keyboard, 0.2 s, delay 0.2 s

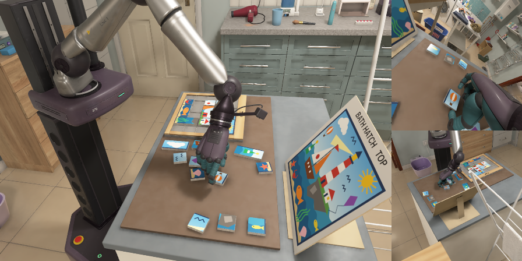R 33 551 554, 0 100 0, -42 0 -91, 37, tips 15 11 113, 15 83 114, 6 43 74, -10 40 66, -21 39 60. Camera 579, -3 58 81, 100 5 0

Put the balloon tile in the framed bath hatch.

> w1
